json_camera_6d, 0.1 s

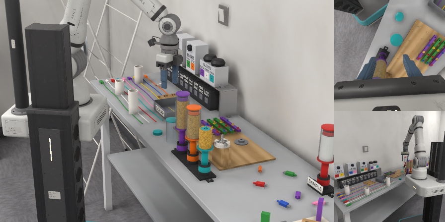R 10 -107 2095, 0 93 37, 57 -30 76, 60. Base. Camera 919, 0 -93 -36
{"arm": {"position": [0.010, -0.107, 2.095], "rotation": [-0.823, -0.212, 0.528, 0.569, -0.304, 0.764], "gripper": 0.060}, "base": [0.000, 0.000, 0.000]}

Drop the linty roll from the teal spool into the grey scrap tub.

{"arm": {"position": [0.033, -0.110, 2.041], "rotation": [-0.823, -0.210, 0.528, 0.568, -0.301, 0.766], "gripper": 0.060}, "base": [0.000, 0.000, 0.000]}
